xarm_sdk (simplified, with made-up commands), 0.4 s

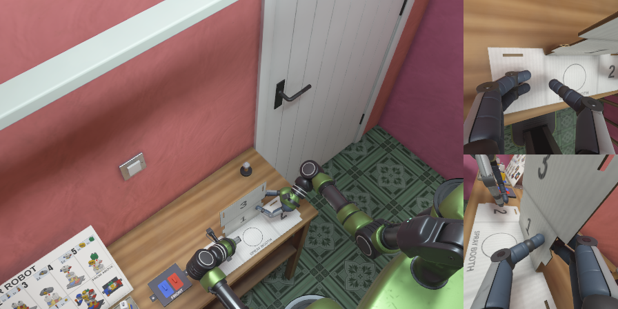R 582 -65 864, 44 86 -25, 87 -33 37, 0, tips 0 -2 140, 12 15 146, -12 9 145. L 533 115 840, 31 -31 -90, -12 -95 28, 28, tips 0 22 144, 12 -24 146, -12 -24 145. Base. Camera 9 460 2400, 44 -32 -84, -59 -81 -1
right.set_servo_cartesian([581.6, -64.5, 864.4, 124.1, -63.4, 121.8])
right.set_gripper_position(0)
right.move_thumb(0.0, -2.4, 140.2)
right.move_index(11.5, 15.3, 145.6)
right.move_middle(-11.5, 9.2, 145.5)
left.set_servo_cartesian([533.2, 114.5, 839.7, 162.7, -19.3, -1.5])
left.set_gripper_position(191)
left.move_thumb(0.0, 21.7, 143.7)
left.move_index(11.5, -23.5, 145.6)
left.move_middle(-11.5, -24.0, 145.4)
base.move(0.0, 0.0, 0.0)

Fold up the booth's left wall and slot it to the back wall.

right.set_servo_cartesian([580.7, -63.9, 858.0, 125.2, -63.5, 120.7])
right.move_thumb(0.0, 7.5, 135.2)
right.move_index(11.5, -1.5, 138.7)
right.move_middle(-11.5, -6.6, 138.4)
left.set_servo_cartesian([548.8, 167.5, 838.2, 151.5, -6.3, -4.1])
left.set_gripper_position(268)
left.move_thumb(0.0, 29.0, 145.5)
left.move_index(11.5, -27.8, 147.1)
left.move_middle(-11.5, -28.1, 146.5)
base.move(0.1, 0.0, 0.0)
